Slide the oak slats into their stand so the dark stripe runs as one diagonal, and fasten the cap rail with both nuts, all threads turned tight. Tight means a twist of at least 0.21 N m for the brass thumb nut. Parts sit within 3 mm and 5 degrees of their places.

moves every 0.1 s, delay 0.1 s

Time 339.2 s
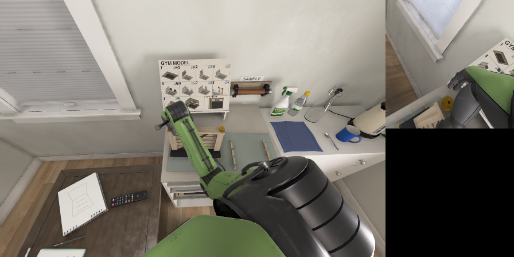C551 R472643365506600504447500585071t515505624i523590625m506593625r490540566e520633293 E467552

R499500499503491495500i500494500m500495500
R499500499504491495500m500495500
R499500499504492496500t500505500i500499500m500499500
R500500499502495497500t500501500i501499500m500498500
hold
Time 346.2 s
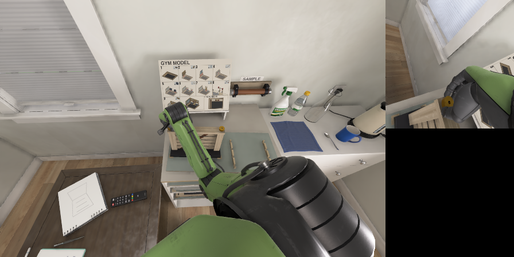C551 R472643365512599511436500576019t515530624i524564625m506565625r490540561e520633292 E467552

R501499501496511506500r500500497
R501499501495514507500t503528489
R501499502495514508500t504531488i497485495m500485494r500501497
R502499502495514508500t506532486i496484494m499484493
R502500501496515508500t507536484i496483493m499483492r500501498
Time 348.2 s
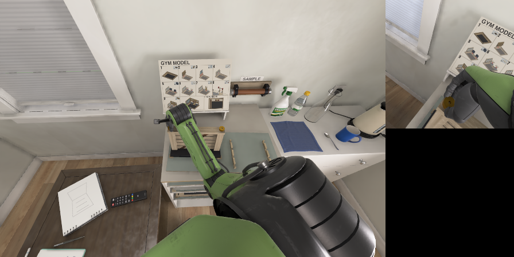C551 R472643365483598497481500598018t509531624i525562625m506566625r490543556e524634292 E467552

Rt500498500i500502500m499502500
Rt500497500i499503500m500503500
Rt501496500i499504500m500503500
Rt503494500i499505500m500505500r500499504
Rt505496500i499505500m500505500r500498506
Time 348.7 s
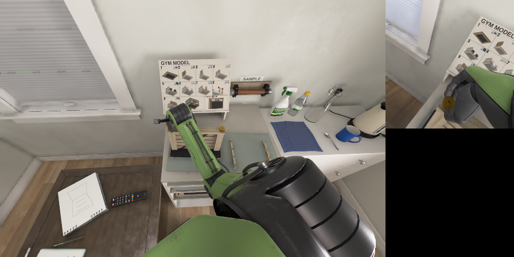C551 R472643365483598497481500598028t509526624i524567625m506570625r490542556e524634292 E467552

Ri500503500m501502500r500498508
R500500500501496497500t504500500i500501500m501498500
R499499500502490493500r500500504
R499499500503487491500
R498500500503486490500t501500501m500499500r500500502
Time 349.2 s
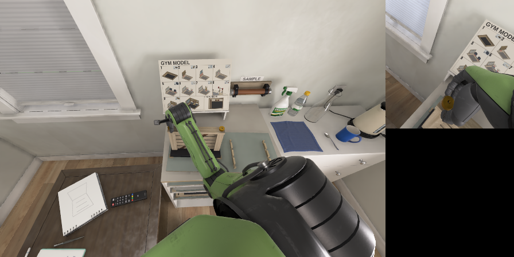C551 R473643365491600498470500595032t515524624i524570625m506571625r490541565e523633293 E467552

R498500500503485491500
R498499499504485491500
R498500499504486492500
R498500499504486492500
R498500499505486492500
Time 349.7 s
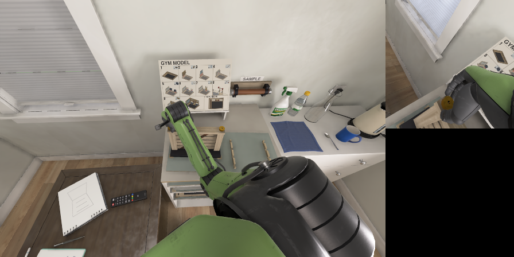C551 R472643365507600504446500584032t515524625i524570625m506570625r490540566e520633293 E467552

R499500498506486493500
R499500498504491495500
R499500499502496498500
hold
Rt500503500i500498500m500498500
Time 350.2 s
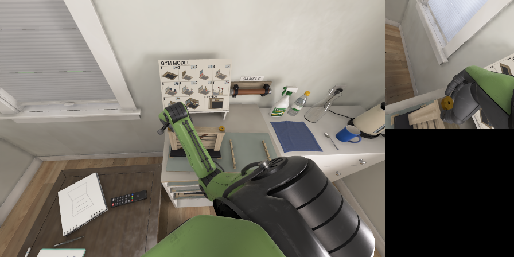C551 R472643365513599511435500576032t515524625i524570625m506570625r490540566e519633292 E467552

R500500500t500506500i500495500m500496500
Rm500496500
Rt500506500i500495500m500495500
Rt500500499i500495500m500495500
Rt500506498i499498499m500498499
Rt502520493i498492497m499492496r500500498
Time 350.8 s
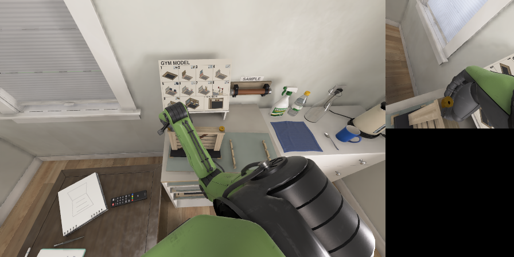C551 R472643365513599511435500576023t515527625i524565626m507565626r490540566e519633292 E467552

Rt503534487i498486495m499487494r500500497
Rt504538483i498483494m499484493
Rt504536484r500500497
Ri497482494m500483493r500500497
R500499501498505502500t503535484m500483492
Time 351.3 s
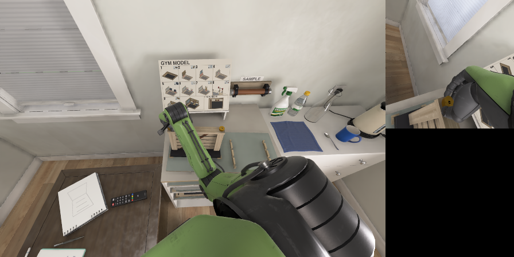C551 R472643365513599511435500576019t516531624i524564625m506565625r490541562e519633292 E467552

R501499502496511505500r500500497
R501499502495514507500
R501499501495514508500
R501499501495515508500r500501497
R502499501496515508500t506534485i497485494m499484493
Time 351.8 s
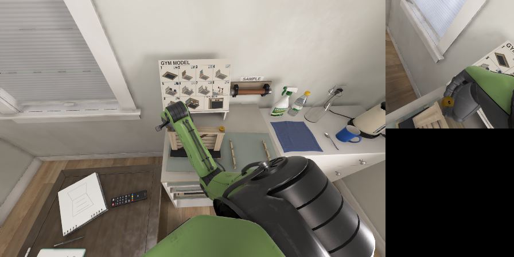C551 R472643365503600502451500587018t513530624i525563625m507565625r490541559e521633293 E467552

R502500501496514508500t508534485
R503500501497514509500t510536483i496484493m499482492r500501499
R503499501497515509500
R503500501497515510500t512535484r500502499
R503500501498510507500
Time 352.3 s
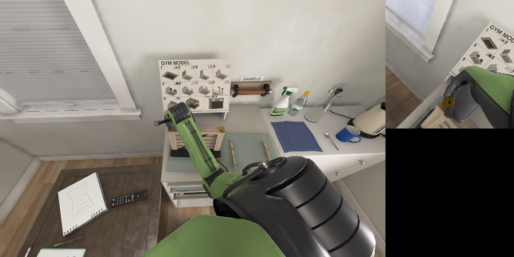C551 R472643365487599497475500597018t509531623i524562625m507566625r490542556e524633292 E467552

Rt515536484i497485494
hold
Rt517536484i497484494
Rt515531487i497487495m498484493
Rt507514496i499494498m499493497
Rt499500500i499500500m500501500
Rt500498500i500502500m501502500
Rt500497500i499503500m500503500
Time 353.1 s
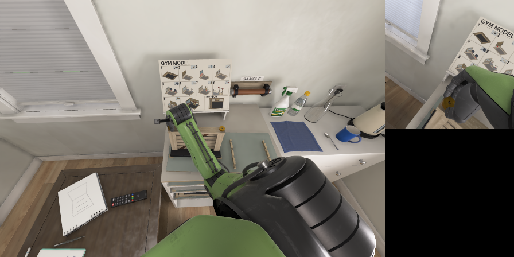C551 R472643365482598497481500598021t507530624i525563625m507567625r490544555e524634292 E467552

Rt501496500i500504500m500503500
R501500500t504493500i499506500m499504500r500498504
Rt505495500i500506500m499501500r500499505
Rt505497500i500502500r500499505
Rt504500500r500499506
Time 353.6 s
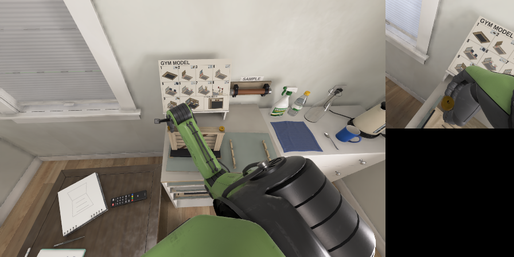C551 R473643365483598497482500598033t512523624i524571625m507571625r490542559e524634292 E467552

Rt502497500i500503500m500503500
R500493500t502488500i500512500m500512500r500498504
R500485499500501500500t501487500i500514500m500513500
R500477495500500500500
R500474488500499500500r500500501
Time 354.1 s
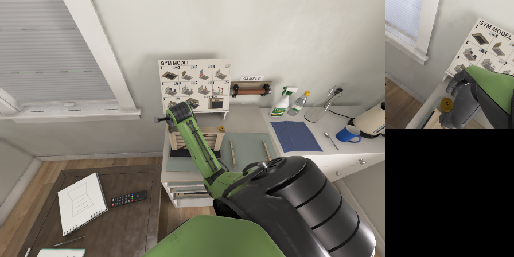C551 R473639365482598497482500598055t515512624i524582625m507582625r490540565e523633294 E467552

R499477476501496501500
R499484465501493501500
R499491461501492501500
R499495464500492501500
R498498472500494501500
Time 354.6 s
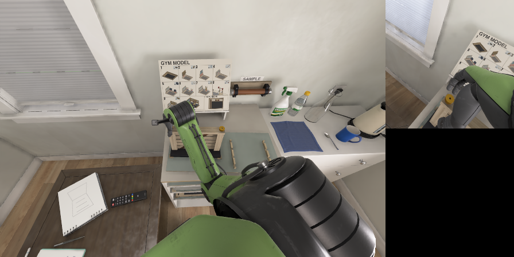C551 R473630350481598497473498596060t515509624i524584625m507584625r490540566e521635286 E467552

R498499480500495501500
R499500489
R499500495
hold
R499501500500500500500
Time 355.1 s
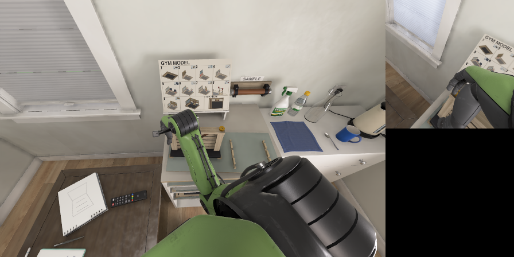C551 R472630343480598496467497594060t515509624i524584625m507584625r490540566e520636281 E467552

hold
R500500500
hold
hold
hold
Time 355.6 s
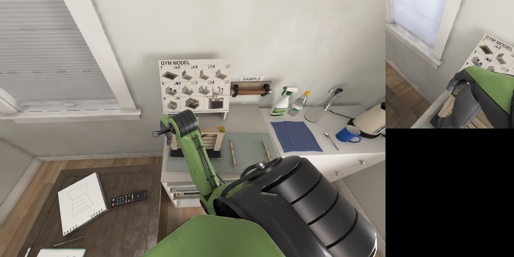C551 R472630343480598496467497594060t515509624i524584625m507584625r490540566e520636281 E467552

hold
hold
hold
hold
hold
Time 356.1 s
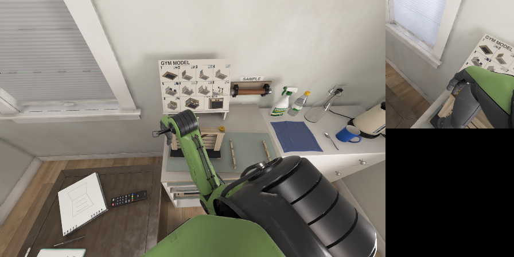C551 R472630343480598496467497594060t515509624i524584625m507584625r490540566e520636281 E467552

done
